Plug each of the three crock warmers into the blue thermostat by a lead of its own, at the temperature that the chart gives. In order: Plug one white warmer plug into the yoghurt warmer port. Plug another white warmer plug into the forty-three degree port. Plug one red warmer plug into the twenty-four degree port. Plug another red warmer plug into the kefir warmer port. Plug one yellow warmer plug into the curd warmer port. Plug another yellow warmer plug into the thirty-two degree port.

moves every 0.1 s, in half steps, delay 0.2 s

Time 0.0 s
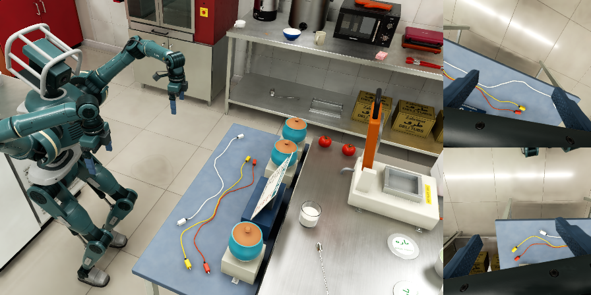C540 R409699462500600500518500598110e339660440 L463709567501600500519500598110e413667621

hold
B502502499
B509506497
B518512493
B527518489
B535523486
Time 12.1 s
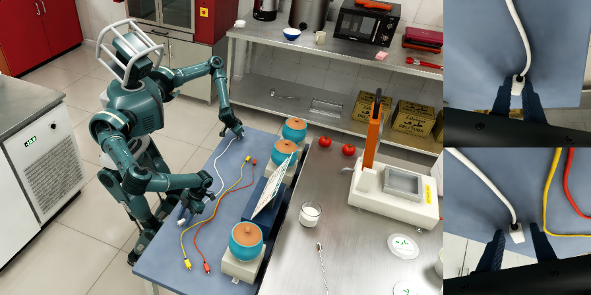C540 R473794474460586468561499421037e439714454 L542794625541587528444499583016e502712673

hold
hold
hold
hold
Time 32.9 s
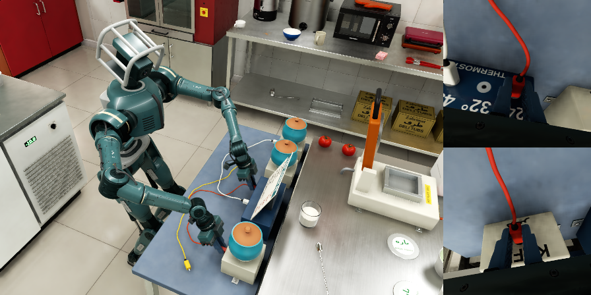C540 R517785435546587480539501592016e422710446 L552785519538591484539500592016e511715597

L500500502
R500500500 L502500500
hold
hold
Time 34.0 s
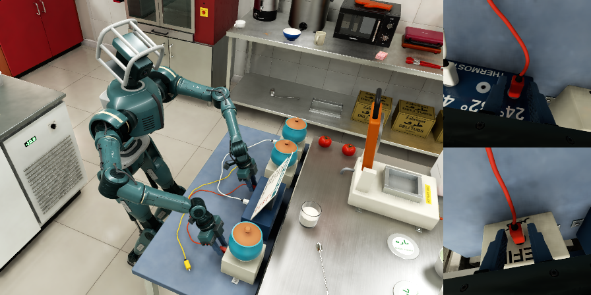C540 R516785435546587480539501592032e421710447 L552785519537592485539499592032e511715597

R456472498500520500500 L483470538500478498500
R446476492500526500500 L483474550501470496500
R439484487500532500500 L485480560501466496500
R438492483500536500500 L486486567501462496500
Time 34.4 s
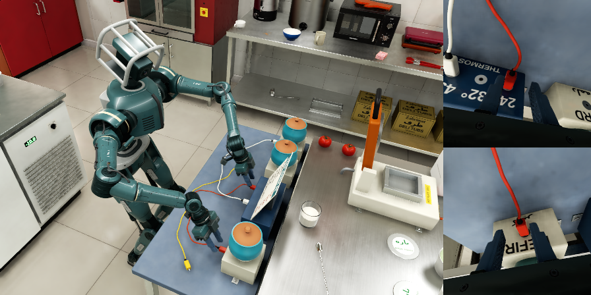C540 R510779435544586476547501588038e415707445 L549779524539591489529499596038e512710601

R439502479500536500500 L490492569501460496500e505472529
R441510479500536502500 L494498570501462496500e505478529
R443516478500536502500e470514497 L495502572503462496500
R449522479500536500500 L495506572501462496500
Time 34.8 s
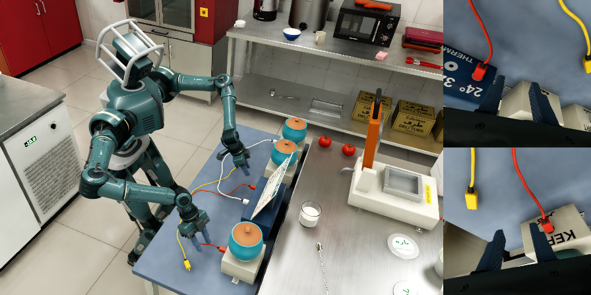C540 R497777432537586466567501574038e405707443 L546776538544590500502499600038e514703608

R456526482500532500500 L496510568501462496500
R468524488500526500500 L497516564501460496500
R477520494500518500500 L497522560503460496500
R487514496500512500500 L496524556503462496500
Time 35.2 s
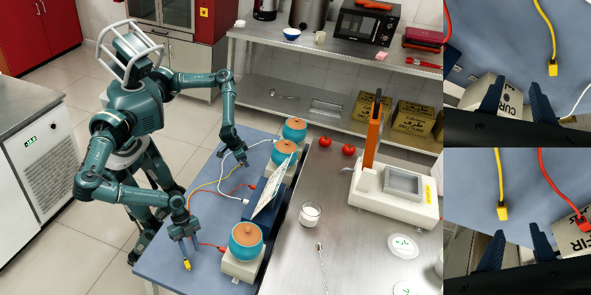C540 R486782427527586457584501554038e401710443 L545777553545588513475499597038e515702615

L497524548501466496500
L497524538501472496500
R500500500 L497520526500480498500
L500512514500488500500
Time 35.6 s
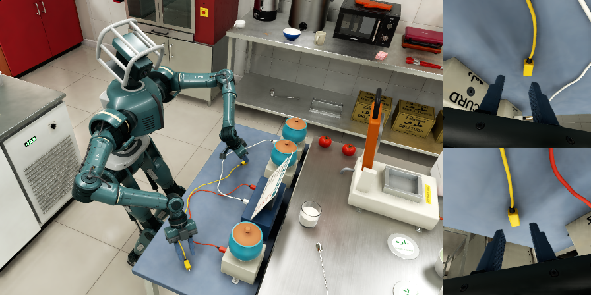C540 R482785426523586455589501546038e400711443 L544782565542587526449499586038e516704619

L501506506500494500500
L500502502
hold
L500500500500500500500
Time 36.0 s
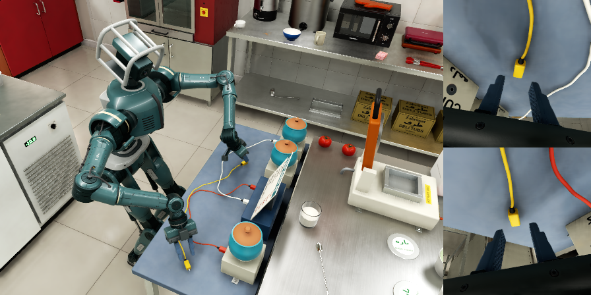C540 R482785426523586455589501546038e400711443 L544785569540586530440500580038e516706620

R500502500500502500500
R500508498500504500500 L500506500500496500500
R501514494500506500500 L502516500500494500500
R500524490500506500500 L504526503500492500500
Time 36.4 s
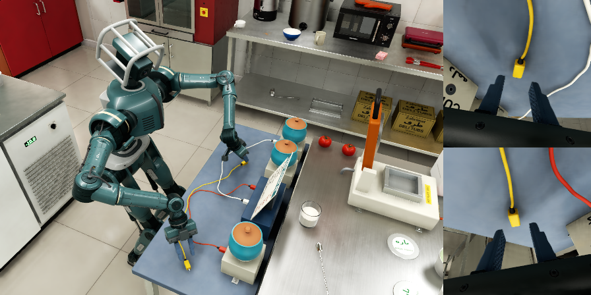C540 R482785426522586455589501545038e400711443 L544785569540586531439500579038e516706620

R500534490500506500500 L506532503500492500500
R501536492 L504534503
R503528494502502500500 L504528503
R501518496 L504520503
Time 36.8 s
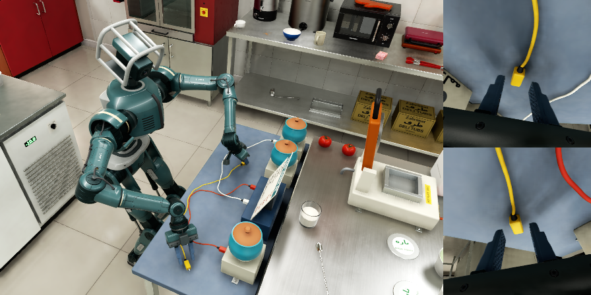C540 R483791424520586454591501541038e403712443 L544791569538586533435500576038e516709618

R500512498 L502510502
L500504500
hold
R500498500500500500462 L500500500498500500462
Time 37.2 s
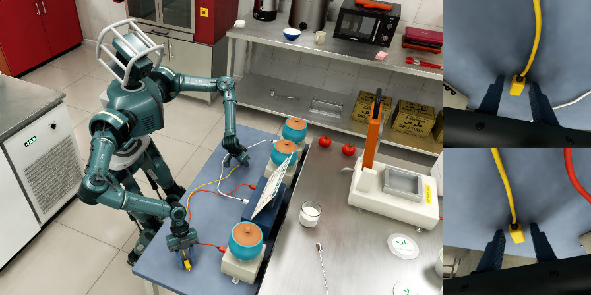C540 R483795424520587454591501541038e405714443 L545794570538586533435500576038e516712617

hold
R500500500
hold
hold
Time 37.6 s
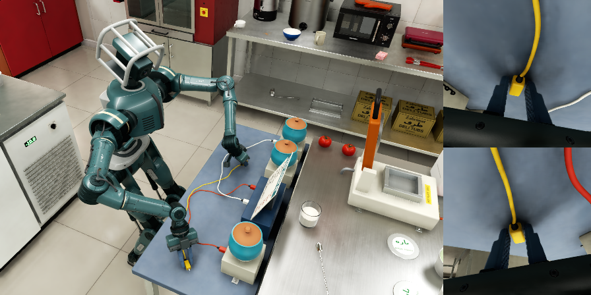C540 R483794424520587454591501541018e405714443 L545794570538587532435500576021e517712618

hold
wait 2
R502494502 L500494500
R505484507500498500500 L502488500500502500500
R513466519498494500500 L502480498500508500500
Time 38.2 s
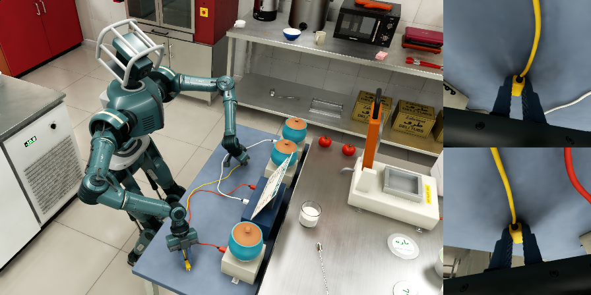C540 R483794424520587454591501541016e405714443 L545794570538587532435500576016e517712618

R520454534498488500500 L502474498500516500500
R531446552500484500500 L505468497500524500500
R539446568502480500500e522476504 L509466496500528500500
R546450581500480500500 L510470492500532500500
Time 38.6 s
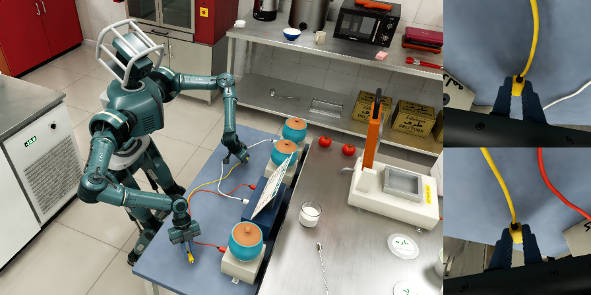C540 R486787429523586455589501546016e405712443 L545790570541587529442500581016e517709620

R549458588500480500500 L510476490500534500500
R553468593500480500500 L512482490502536500500
R552474595500480500500 L514486490500536500500
R554482597500480500500e568482520 L514492488500536500500
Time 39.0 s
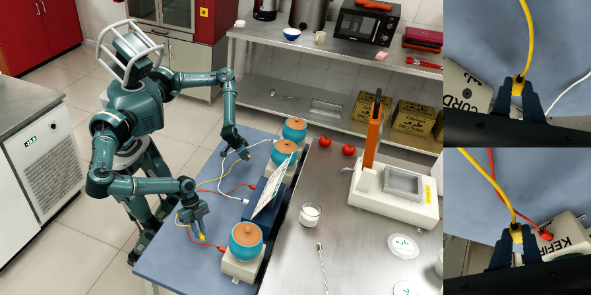C540 R496777447529587459581501559016e411707444 L547783568547586519463500593016e516704624

R554488597502482500500e571482525 L515496486500536500500
R556494595502482500500e578488532 L517498487500536500500
R558500594500482500500 L519502485498534500500
R558504594500480500500 L521506485498534500500
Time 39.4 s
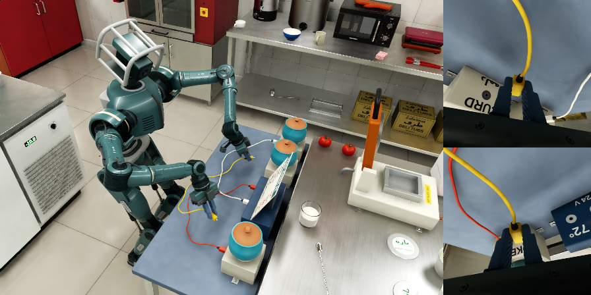C540 R507773468534587464572501570016e426704449 L551782565550586506489500599016e516702629

R558508594500480498500 L521512485500536500500
R561516590500480498500 L523514486500536500500
R564522587500480500500 L525514484500534500500
R566532583502478500500 L523514486500530500500e500502500
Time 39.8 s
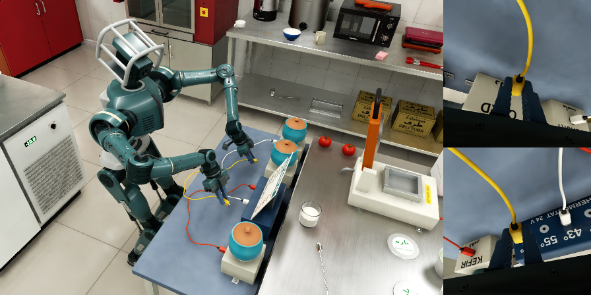C540 R520774488539587469561501579016e442704457 L555784562550586492516500599016e516703632

R566536577502478498500 L520512489500524500500e500502498
R560540562500478498500 L514508492500518500500
R552538548500480500500 L509506496498512500500
R537532531500486500500 L505504497
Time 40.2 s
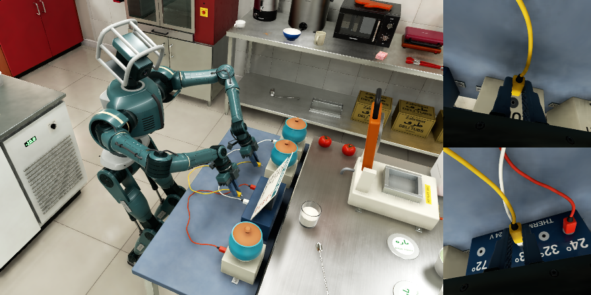C540 R534781505543587476548501588016e456708469 L560786559547587483535499594016e516704633

R523520516500492498500
R511510506500496498500
R504504501500498500500
hold
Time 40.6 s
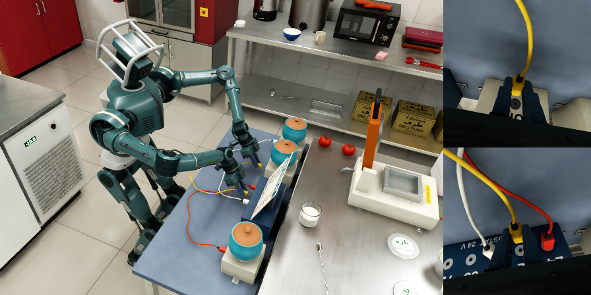C540 R541787511546587480540501592016e462714477 L561787559547586480539500592016e516705634

hold
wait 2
R501496496 L504496503
R503492492 L509494504502500500500
R508488489 L518490503
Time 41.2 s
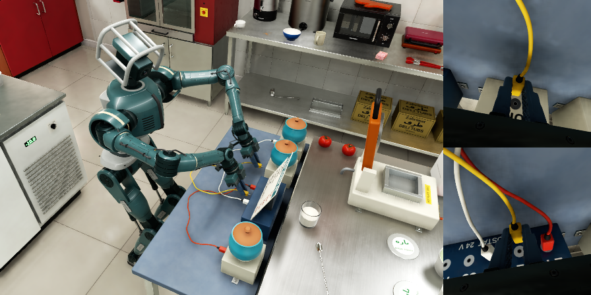C540 R541787511545587480539501592016e462714477 L561787559547586480539500592016e516705634

R513488486 L520490500
R514492488 L521494498
R514496490 L517498495
R516500493 L515500495500500498500
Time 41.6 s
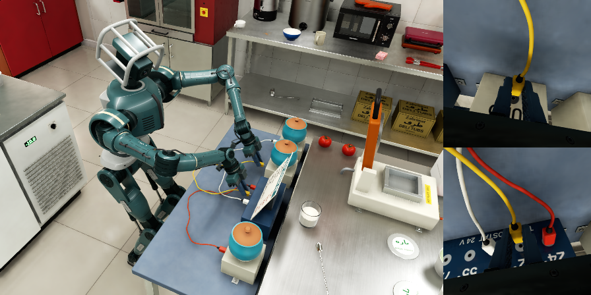C540 R542786509545587480539501592016e462713476 L564785560546587481539499592016e516705633

R518500493500500498500 L516500493
R518500493 L519500493
R524500490499500496500 L524500490498500498500
R529500487 L530500489497500495500
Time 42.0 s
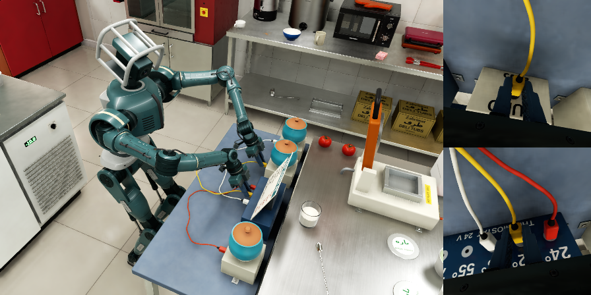C540 R545785508545587480539501592016e463714477 L567785558547586481539499592016e516706632

R533500484497500493500 L535500486497500493500
R537500484 L537500484
R538500482 L539500485495500493500
hold
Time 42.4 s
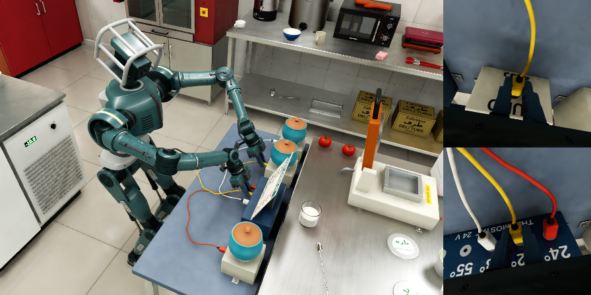C540 R546785507544587480539501592016e463715479 L568785558546587482539499592016e516707630

hold
hold
R522500490 L524500490
R514500492499500494500 L515500495497500495500
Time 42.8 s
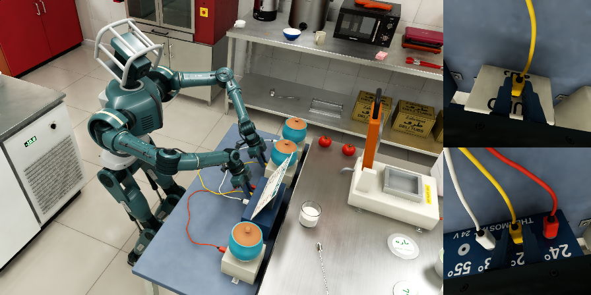C540 R547785507545587480539501592016e464715479 L569785558546587482539499592016e517707629

R505500497501500496500 L506500499498500498500
R498500500500500498500 L498500502
R496500499 L498500502
hold
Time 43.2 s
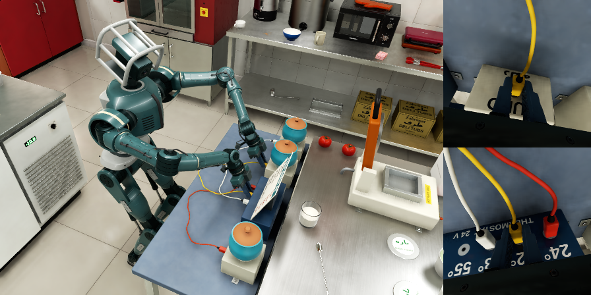C540 R547785507545587480539501592016e463714478 L569785558546587482539499592016e517706630

hold
R498500500500500500516 L500500500500500500516
R500500498
L500500500
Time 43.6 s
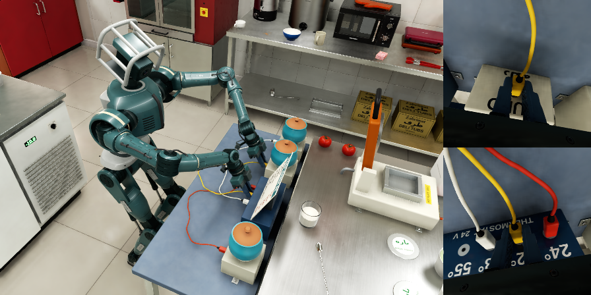C540 R547785507546587480539500592016e463714478 L569785558547586481539499592016e517706631

R500500500
hold
hold
hold
hold
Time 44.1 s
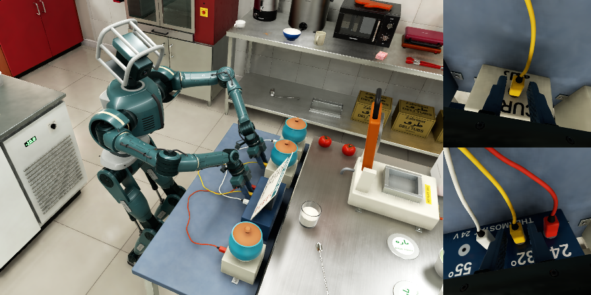C540 R547785507546587480539500592032e463714478 L569785558547586481539499592032e517706631

R496492501 L496492501
R491484504 L491484504
R482468509e492472490 L480468509
R471456513500500500540 L471456513500500500540
R456442519500500500540 L456442519500500500540
R445434525500500500540 L445434523500500500540
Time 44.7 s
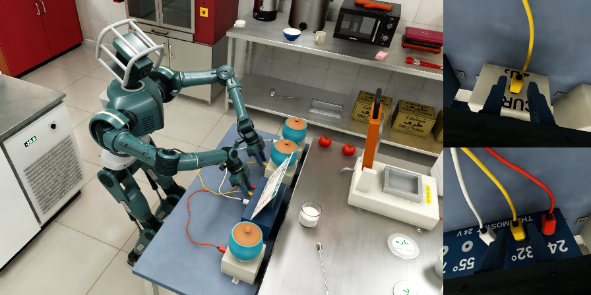C540 R545782508546587480539500592032e462711477 L566782559547586481539499592032e516704633

R436432527500500500540 L436432527500500500540
R434436529500500502540 L434436529502500502540
R438444528500500502540 L438444528502500502540e479460537
R449454523500500500538 L447454523500498500539
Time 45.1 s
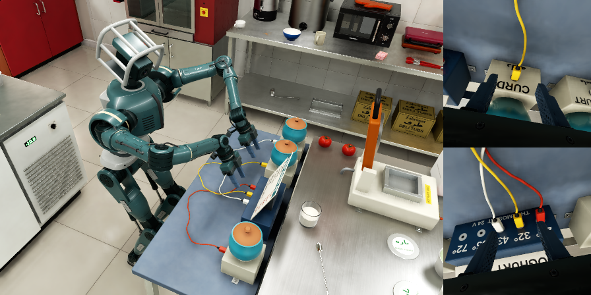C540 R534768513546586480539500592063e457702472 L555768563547586480539499592062e513695642

R463468516 L463468516
R478480510 L478480510
R489492504500500502500 L491492504
L496498501
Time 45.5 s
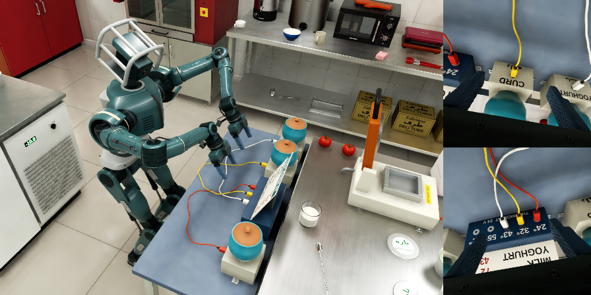C540 R522758517546586480539500592099e453695469 L544758568547586481539499592098e509689649

hold
hold
hold
hold
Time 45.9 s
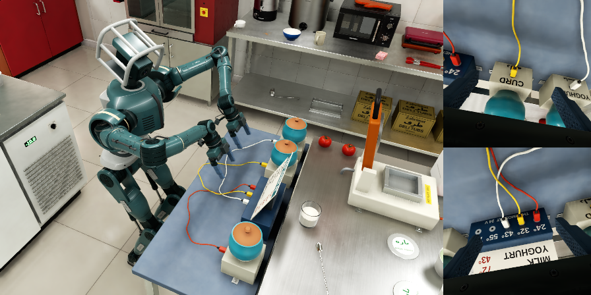C540 R521757518546587480539501592110e453694469 L542757569547586481538499592110e509688650

hold
hold
hold
hold
